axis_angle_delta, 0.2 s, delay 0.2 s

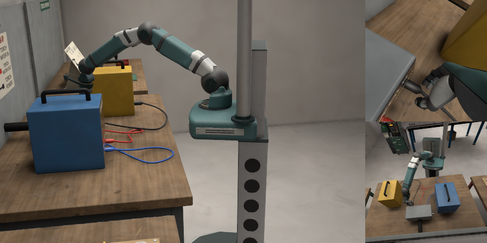R 704 -91 913, 8 57 -82, 16 -81 -56, 34, tips 15 22 124, 21 71 126, 4 71 125. Base. Camera -92 1668 1507, 16 -93 -32, -99 -16 -3

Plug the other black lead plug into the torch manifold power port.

position: -0.1 -1.6 2.8; rotation: -0.03 -0.02 -1.00 1.4; gripper: 3.4; thumb: 0.0 0.0 0.0; index: 0.0 0.0 0.0; middle: 0.0 0.0 0.0
base: 0.0 0.0 0.0
